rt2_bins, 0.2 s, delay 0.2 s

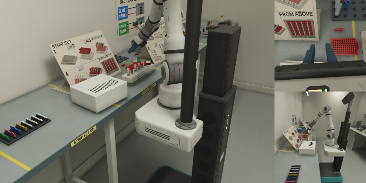R 493 -238 999, 63 12 -77, 16 -99 -2, 28. Base. Camera -444 1002 1463, 53 -73 -43, -82 -58 -2

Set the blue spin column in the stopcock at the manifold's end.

0 172 110 122 128 127 118 191 128 128 128
